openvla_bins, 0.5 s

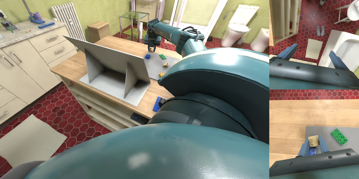R 134 -314 805, 9 32 94, 97 17 -15, 31. L -592 -7 198, 0 65 76, -46 67 -58, 110. Base. Head -48 49. Camera 463, 0 -65 -76

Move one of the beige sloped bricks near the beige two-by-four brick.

173 173 72 128 134 136 1 128 128 128 128 128 128 255 128 128 128 128 128
